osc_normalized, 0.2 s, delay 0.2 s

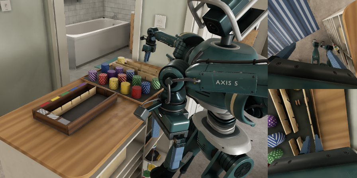R 19 -763 100, 9 -11 -99, -79 -61 -1, 16. L 370 259 252, 0 0 -100, 0 -100 0, 110. Base. Camera 609 661 659, -30 -84 -46, -95 31 6

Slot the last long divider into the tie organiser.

[0.003, 0.001, -0.005, 0.000, 0.000, 0.000, 0.70, 0.000, 0.000, 0.000, 0.000, 0.000, 0.000, -1.00, 0.000, 0.000, 0.000]
